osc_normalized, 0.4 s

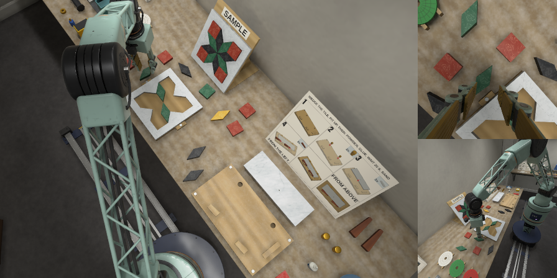R 794 -467 80, -2 1 -100, -78 -63 1, 50. Base. Camera 23 -239 1272, 27 -19 -94, -61 -79 -1

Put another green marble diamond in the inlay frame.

[0.080, -0.008, -0.051, -0.002, -0.001, -0.012, 0.43, 0.000, 0.000, 0.000]
